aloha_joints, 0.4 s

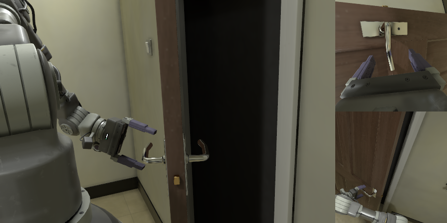R joints -53 65 -23 103 -44 63 53, 447 62 1020, 17 -92 -35, -25 30 -92, 94. Torso joints 283. Camera -204 -343 1331, 86 44 -26, 43 -90 -7
[-0.934, 1.129, -0.400, 1.795, -0.763, 1.099, 0.917, 1.00, 0.283]

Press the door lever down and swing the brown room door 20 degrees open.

[-1.019, 1.085, -0.338, 1.663, -0.669, 1.312, 0.848, 1.00, 0.283]
